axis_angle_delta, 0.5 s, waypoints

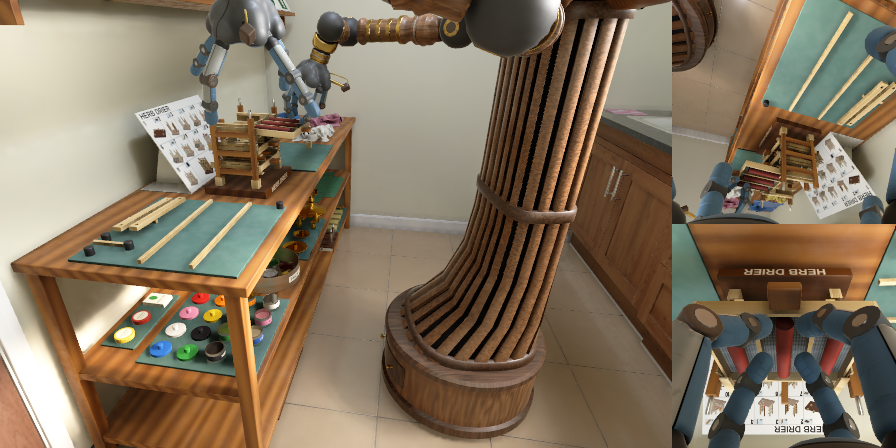R 615 -137 1054, 37 -9 -93, 80 53 26, 37, tips 0 -28 179, 29 0 179, 0 28 179, -29 0 179. L 674 405 1188, 5 -25 -97, 57 81 -18, 180, tips 0 100 179, 146 0 157, 0 -99 179, -146 0 158. Base. Camera 536 1191 1302, -3 -90 -44, -100 3 0

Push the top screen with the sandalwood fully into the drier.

right position: 0.1 0.0 -1.0; rotation: 0.41 0.81 0.42 0.2; gripper: 5.9; thumb: 0.0 -1.3 0.0; index: 1.1 0.0 0.0; middle: 0.0 1.2 0.0; ring: -1.2 0.0 0.0
left position: 0.0 0.1 0.0; gripper: 18.0; index: 0.0 0.0 0.0; middle: 0.0 0.0 0.0
base: 0.0 0.0 0.0
